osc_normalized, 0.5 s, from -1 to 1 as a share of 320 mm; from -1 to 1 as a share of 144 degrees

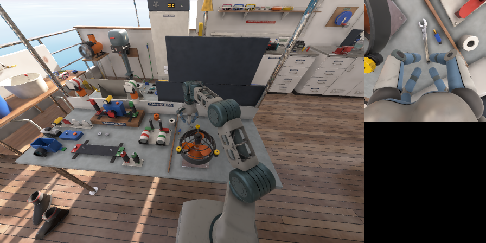R 640 231 123, -1 0 -100, 99 15 -1, 35, tips 0 -27 157, 27 0 158, 0 27 158, -27 0 158. Base. Head 9 45. Camera 21 176 733, 70 11 -71, 16 -99 0

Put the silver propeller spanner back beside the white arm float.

[0.009, 0.007, -0.099, 0.000, 0.000, 0.053, 0.56, 0.000, 0.000, 0.000, 0.000, 0.000, 0.000, 0.000, 0.000, 0.000, 0.000, 0.000, 0.000, 0.000, 0.000, 0.000, 0.000, 0.000]
